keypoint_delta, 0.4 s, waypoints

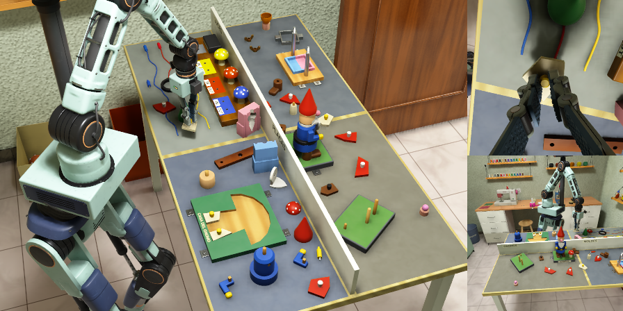R -164 1358 1598, 0 100 0, 68 0 74, 13. Base. Camera 1441, -1 69 72, 100 2 0

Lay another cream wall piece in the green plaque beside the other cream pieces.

R528462423515500503483501493
